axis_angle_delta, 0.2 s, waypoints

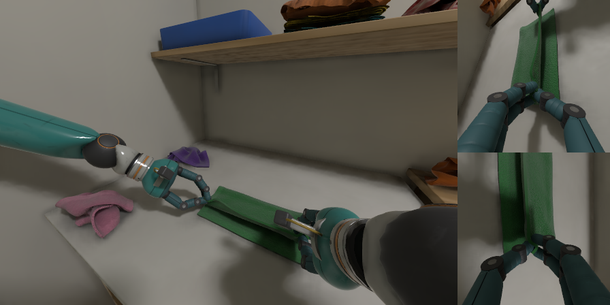R 437 -4 806, 64 22 -74, 76 -3 65, 0, tips 0 -8 146, 12 4 148, -12 5 148. L 444 235 807, 44 -67 -60, -79 2 -61, 0, tips 0 6 146, 12 -2 147, -12 -4 147. Base. Head 26 24. Camera 191 40 1072, 82 40 -41, 43 -90 0

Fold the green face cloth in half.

right position: -0.5 0.0 -0.9; rotation: 0.12 -0.95 0.30 1.7; thumb: 0.0 1.2 -0.5; index: 0.0 -1.1 -0.5; middle: 0.0 -1.0 -0.5
left position: -0.5 0.0 -0.7; rotation: -0.01 -1.00 0.00 1.1; thumb: 0.0 -1.1 -0.5; index: 0.0 0.8 -0.4; middle: 0.0 0.9 -0.4
